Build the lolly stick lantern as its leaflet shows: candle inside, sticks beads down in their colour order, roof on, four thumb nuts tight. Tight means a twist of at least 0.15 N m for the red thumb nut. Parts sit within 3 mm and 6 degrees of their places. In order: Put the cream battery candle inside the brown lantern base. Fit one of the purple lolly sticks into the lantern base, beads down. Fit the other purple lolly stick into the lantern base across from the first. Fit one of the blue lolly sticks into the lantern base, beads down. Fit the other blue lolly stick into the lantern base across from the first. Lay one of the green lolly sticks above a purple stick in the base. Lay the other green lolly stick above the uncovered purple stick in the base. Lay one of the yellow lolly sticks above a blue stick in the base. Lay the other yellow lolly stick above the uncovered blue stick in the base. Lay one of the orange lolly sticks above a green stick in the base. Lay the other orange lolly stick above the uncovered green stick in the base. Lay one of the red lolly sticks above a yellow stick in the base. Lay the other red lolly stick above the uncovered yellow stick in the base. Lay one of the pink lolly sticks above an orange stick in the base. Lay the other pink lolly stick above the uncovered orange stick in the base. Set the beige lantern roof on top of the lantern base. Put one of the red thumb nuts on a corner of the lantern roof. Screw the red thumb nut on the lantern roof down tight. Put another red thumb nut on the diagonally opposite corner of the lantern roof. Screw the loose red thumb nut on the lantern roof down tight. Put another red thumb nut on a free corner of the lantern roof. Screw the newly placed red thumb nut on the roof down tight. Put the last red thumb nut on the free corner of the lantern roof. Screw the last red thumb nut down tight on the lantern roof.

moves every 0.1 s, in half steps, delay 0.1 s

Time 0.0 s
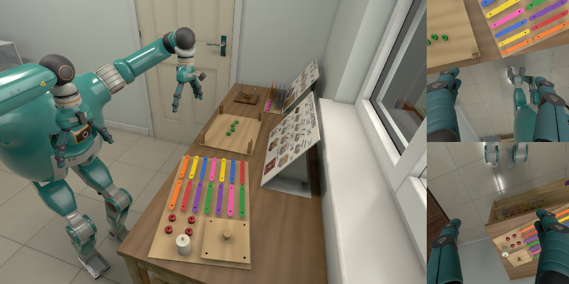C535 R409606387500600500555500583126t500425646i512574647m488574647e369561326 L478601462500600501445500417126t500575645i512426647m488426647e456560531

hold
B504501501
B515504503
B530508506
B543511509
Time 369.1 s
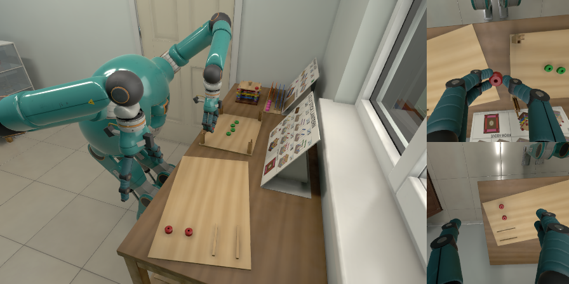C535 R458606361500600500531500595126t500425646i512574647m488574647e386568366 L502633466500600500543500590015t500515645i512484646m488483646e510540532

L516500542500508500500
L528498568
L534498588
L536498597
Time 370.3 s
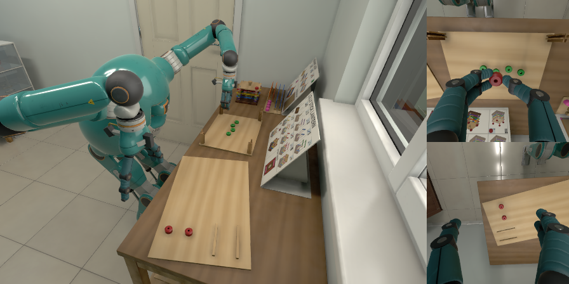C535 R458606362500600500531500595126t500425646i512574647m488574647e386568366 L523632522500600500532500595015t500515645i512484646m488483646e508554590

L534498600500468500500e450544580
L534498600502468500500
L533498602502468500500
L531498602502466500500
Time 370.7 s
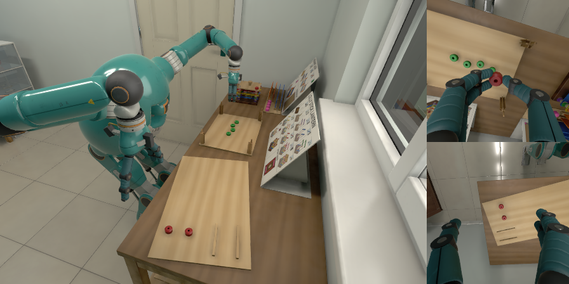C535 R458606362500600500531500595126t500425646i512574647m488574647e386568366 L530631541500600500511500599015t500515645i512484646m488483646e497564608

L531498602502464500500
L531498602500464498500
L531498602500462498500
L531498602502462500500
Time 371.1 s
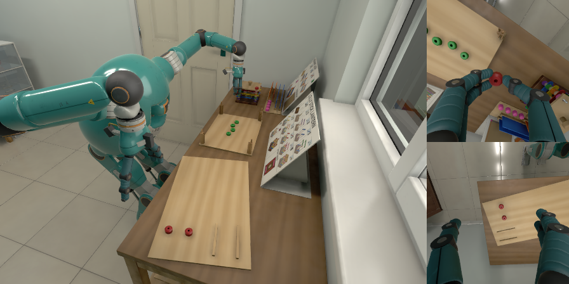C535 R458606362500600500531500595126t500425646i512574647m488574647e386568366 L537631567500600499481501598015t500515645i512484646m488483646e485571619

L529498601502462500500e470522519
L529498601500460500500e475524515
L527498601500460500500
L527498603502460500500
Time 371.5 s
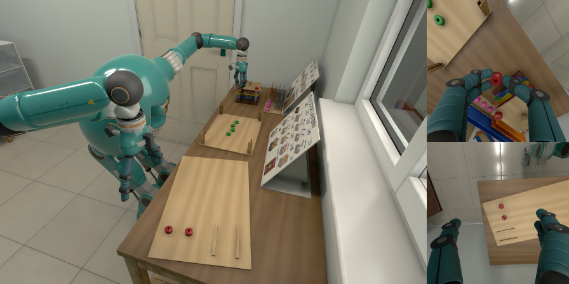C535 R458606362500600500531500595126t500425646i512574647m488574647e386568366 L543630587500600500456500590015t500515645i512484646m488483646e478576623

L527498603502460498500
L527498603500458498500
L527498601500458500500
L527500601502458500500
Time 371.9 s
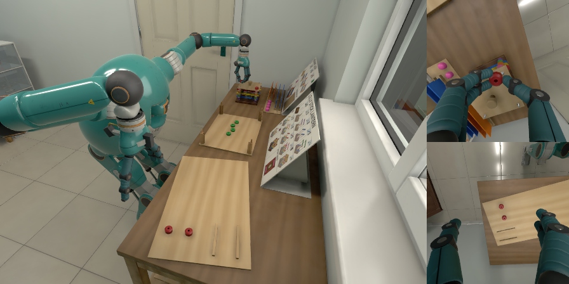C535 R458606362500600500531500595126t500425646i512574647m488574647e386568366 L550630612500600499427500568015t500515645i512484646m488483646e476576624

L527504601502456498500
L526512601502454498500
L524518596502454500500
L519514573500464500500
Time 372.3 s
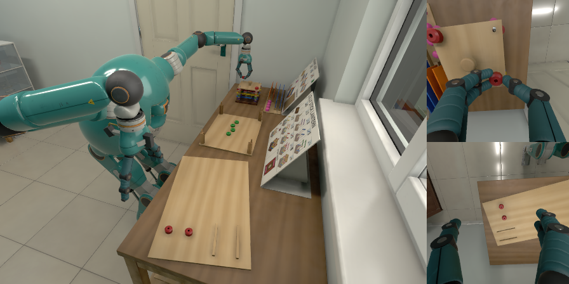C535 R458606362500600500531500595126t500425646i512574647m488574647e386568366 L555632635500600500408500540015t500515645i512484646m488483646e481574622

L513510547502478498500
L506504522502490498500
hold
L500500500
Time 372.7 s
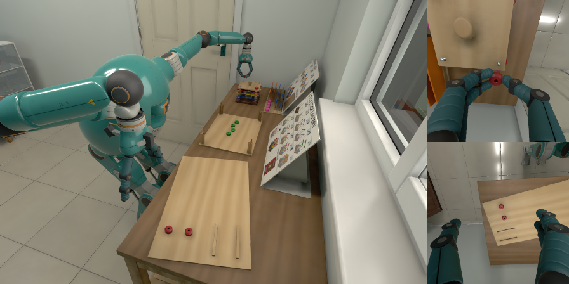C535 R458606362500600500531500595126t500425646i512574647m488574647e386568366 L558633644500600500403500526015t500515645i512484646m488483646e487573619

hold
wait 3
L500502498
hold
hold
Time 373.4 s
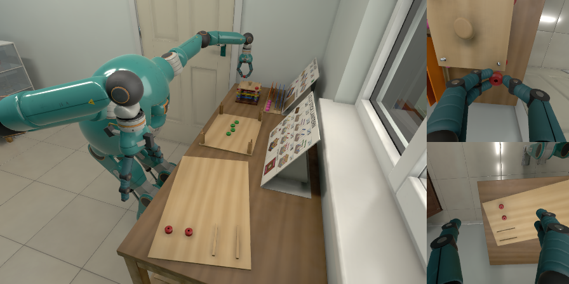C535 R458606362500600500531500595126t500425646i512574647m488574647e386568366 L558633644500600500403500526015t500515645i512484646m488483646e487573619

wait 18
Le500506502
hold
hold
hold
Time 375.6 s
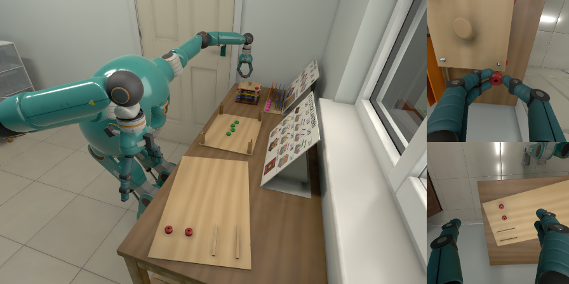C535 R458606362500600500531500595126t500425646i512574647m488574647e386569366 L558634644500600501403500526015t500515645i512484646m488483646e487574619

L500500500
hold
Le502496500
Le502496500
Le500498500
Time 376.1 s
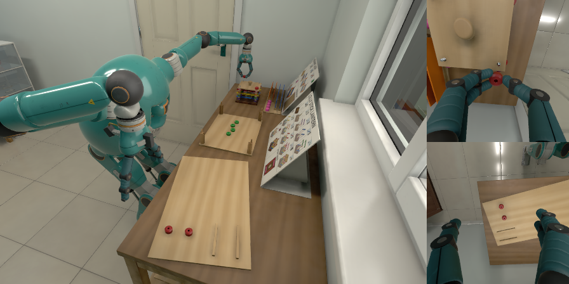C535 R458606362500600500531500595126t500425646i512574647m488574647e386568366 L558633644500600500403500526015t500515645i512484646m488483646e487573619

Le500500500
Le500500500
Le498532508
L499500496500492500500e498500502
L496502489500482500500e491498504
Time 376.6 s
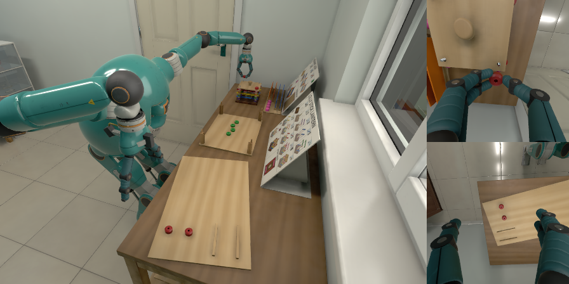C535 R458606362500600500531500595126t500425646i512574647m488574647e386568366 L558633643500600500403500526015t500515645i512484646m488483646e487573619

L495504485500476500500e489498506
L493504484500474500500e487500504
L492504486498474500500e489498504
L492504486498474500500e489494502
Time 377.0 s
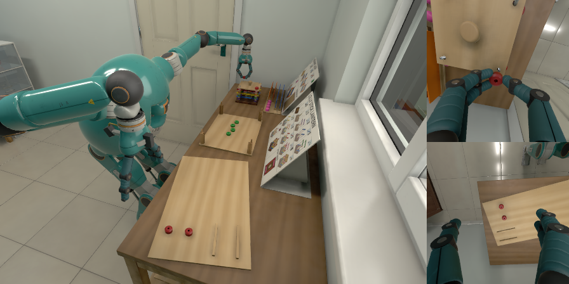C535 R458606362500600500531500595126t500425646i512574647m488574647e386568366 L557634641500600501401500512015t500515645i512484646m488483646e485573620

L496504489500480500500e494492499
L497504493500490500500e499492496
L498508498
L500510500500498500500
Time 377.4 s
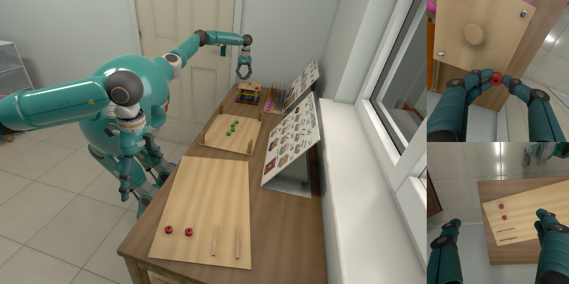C535 R458606362500600500531500595126t500425646i512574647m488574647e386567366 L556635638500600500400500496015t500515645i512484646m488483646e483571620

L500512500
L500514500
L500510498
L500504498
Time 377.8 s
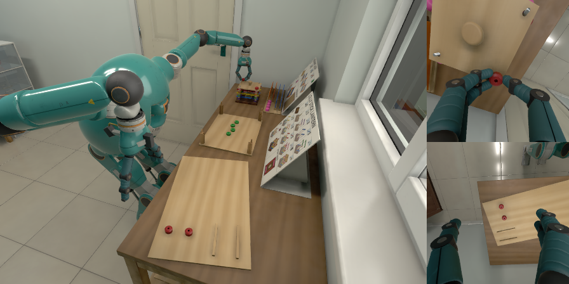C535 R458606362500600500531500595126t500425646i512574647m488574647e386567366 L555638639500600500400500495015t500516645i512484646m488483646e483571620

Le501496496
Le501496496
Le523444455
hold
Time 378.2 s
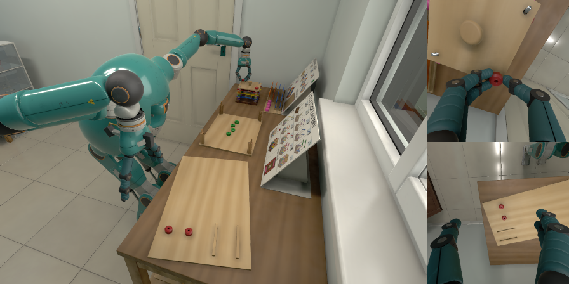C535 R458606362500600500531500595126t500425646i512574647m488574647e386567366 L555638639500600500400500495015t500516645i512484646m488483646e483571620

Li500503499m500507498
hold
hold
hold
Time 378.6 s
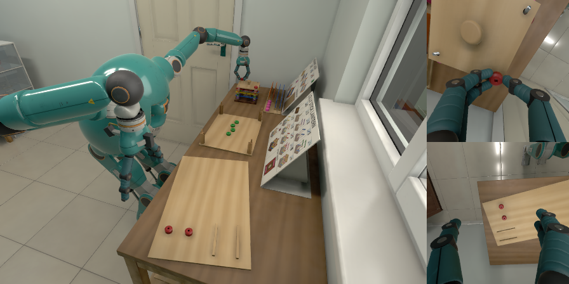C535 R458606362500600500531500595126t500425646i512574647m488574647e386567366 L553637642501600500400501492015t500516645i512484646m488483646e483567619

hold
hold
hold
L500502498498508500500
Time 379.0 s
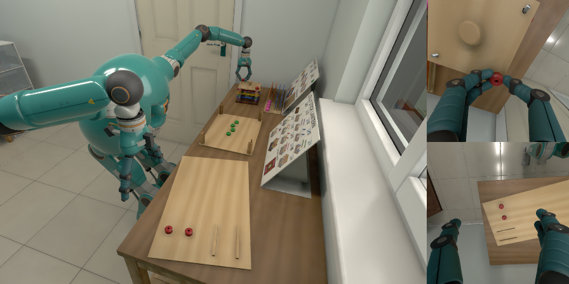C535 R458606362500600500531500595126t500425646i512574647m488574647e386567366 L555638639500600500400500495015t500516645i512484646m488484646e486564615

L500502500500548500500
L500502500500588500500
L500502500500608500500
L500502500500612500500
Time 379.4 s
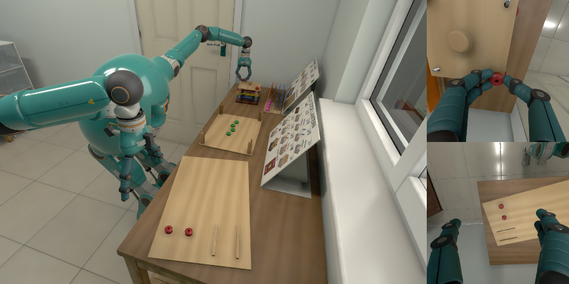C535 R458606362500600500531500595126t500425646i512574647m488574647e386567366 L555638639500600500402500519015t500516645i512484646m488484646e486565615

L500502500500612500500
L500502500500612498500
L500502500500612498500
L500502500502612500500
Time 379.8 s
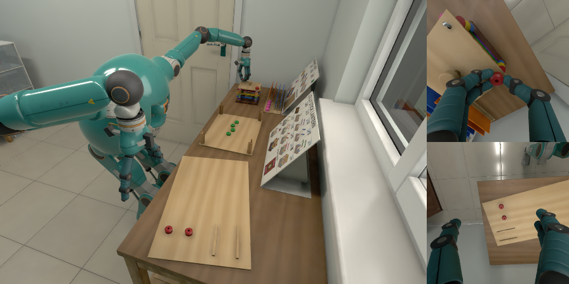C535 R458606362500600500531500595126t500425646i512574647m488574647e386567366 L556638639500600500458501591015t500517645i512485646m488485646e485566617

L500504500502612500500
L500502500502612500500
L500502500502612500500
L500504498500612500500
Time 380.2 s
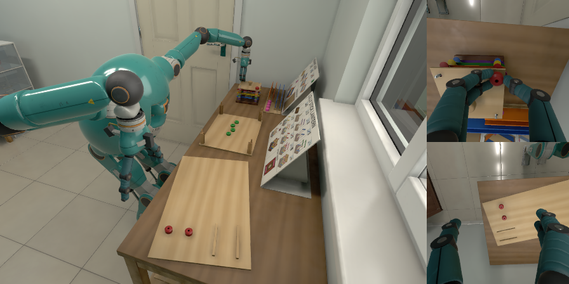C535 R458606362500600500531500595126t500425646i512574647m488574647e386567366 L556638639500600500540500592015t500517645i512485646m488485646e485568617

L500502498500610500500m500504498
L500502498502610500500
L500502498502612500500
L500502498500610500500t500493498m500505499
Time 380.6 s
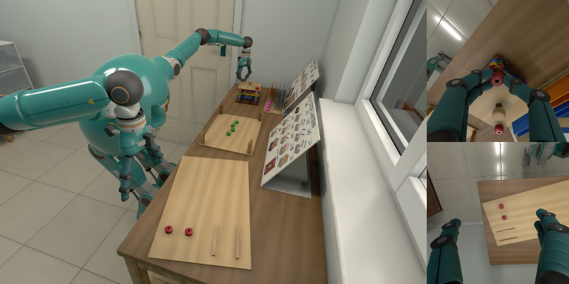C535 R458606362500600500531500595126t500425646i512574647m488574647e386567366 L556638639500600500595500531015t500517645i512485646m488485646e485569618

L500502500500610500500t500492497
L498502500500612498500i500503499m500506498
L498502498500612498500
L498502500502610500500t500493498m500505498
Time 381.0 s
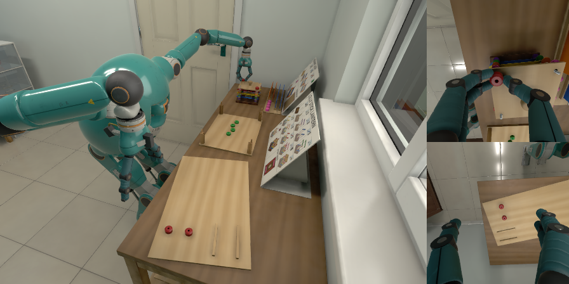C535 R458606362500600500531500595126t500425646i512574647m488574647e386567366 L556638639500600500591500460015t500516645i512484646m488485646e485569618

L498502500502610500500
L498502500500610500500
L498502500500610498500
L498502500500612498500i500502500
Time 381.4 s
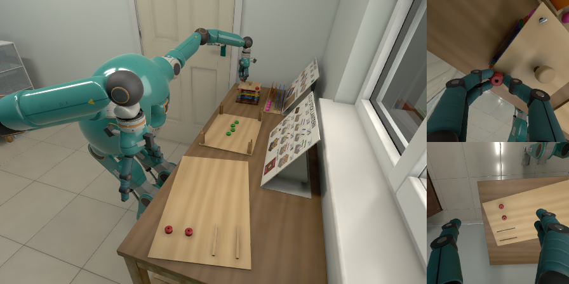C535 R458606362500600500531500595126t500425646i512574647m488574647e386567366 L556638638500600500521500402015t500516645i512484646m488485646e485569618

L498502500502612500500t500494498
L498504500502610500500
L500504502500612500500i500503499m500505499
L500502502500604500500t500496498i500502499m500504499
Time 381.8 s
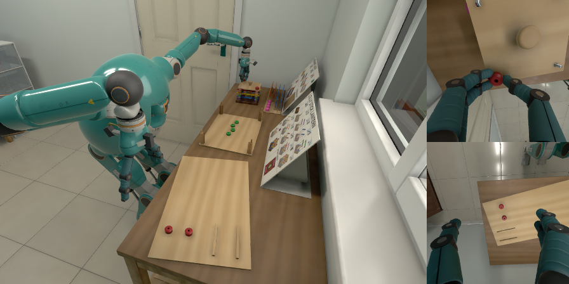C535 R458606362500600500531500595126t500425646i512574647m488574647e386567366 L556638638500600500441500419015t500516645i512484646m488484646e485568618

L500502500500564498500t500499500i500501500m500501500
L500502500500522500500t500501500i500499500m500499500
L500502500500504500500t500502500i500497500m500498500
Lt500503500i500496500m500497500
